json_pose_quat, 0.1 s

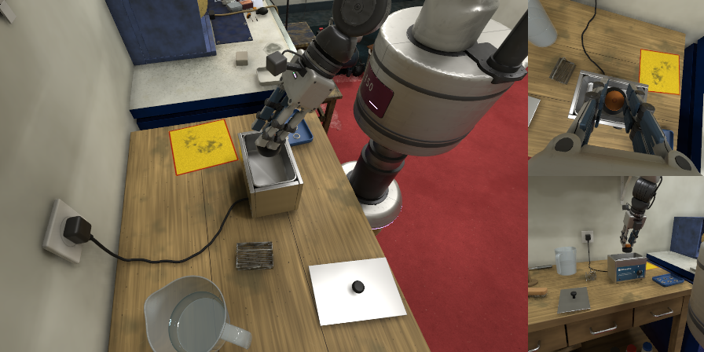R 502 168 205, 53 0 -85, 0 -100 0, 33. Camera 588 541 595, -12 -56 -82, -98 21 0
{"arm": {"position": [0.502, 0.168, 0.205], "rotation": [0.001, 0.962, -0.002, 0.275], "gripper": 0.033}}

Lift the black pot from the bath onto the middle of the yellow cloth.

{"arm": {"position": [0.512, 0.157, 0.205], "rotation": [0.005, 0.961, -0.014, 0.275], "gripper": 0.000}}
